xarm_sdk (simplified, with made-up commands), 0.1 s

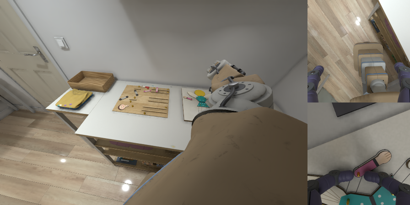R 87 -786 16, -14 -2 -99, -15 99 0, 16, tips 0 -16 130, 0 16 130. L 384 142 410, 0 0 -100, 0 -100 0, 126, tips 0 75 146, 0 -74 147. Base. Head -50 45. Camera 71 -66 585, 45 -54 -71, -77 -64 0
right.set_servo_cartesian([86.8, -786.2, 16.4, 179.9, -7.9, -171.2])
right.set_gripper_position(106)
right.move_thumb(0.0, -16.4, 129.7)
right.move_index(0.0, 16.0, 130.3)
left.set_servo_cartesian([384.2, 142.3, 409.7, -179.9, 0.1, 0.0])
left.set_gripper_position(850)
left.move_thumb(0.0, 74.6, 146.0)
left.move_index(0.0, -74.0, 146.6)
base.move(0.0, 0.0, 0.0)
head.move(-50.1, 45.0)

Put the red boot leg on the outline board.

right.set_servo_cartesian([86.9, -785.8, 23.2, 179.9, -7.9, -171.2])
right.set_gripper_position(107)
right.move_thumb(0.0, -16.3, 129.7)
right.move_index(0.0, 17.0, 130.4)
left.set_servo_cartesian([384.4, 142.3, 409.6, -179.9, 0.1, 0.0])
base.move(-0.1, -0.1, 0.0)
head.move(-49.9, 45.0)
